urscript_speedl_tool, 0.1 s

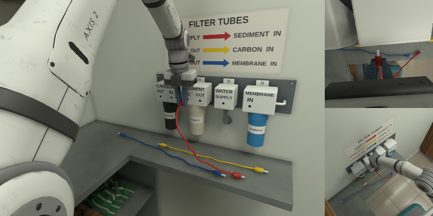R 59 249 716, 5 100 8, 86 0 -50, 14. Camera 483, -2 35 94, 100 6 0

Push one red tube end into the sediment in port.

speedl(in_tool([0.022, -0.001, -0.005, 0.00, 0.00, 0.00]), a=5)
rq_move(254)
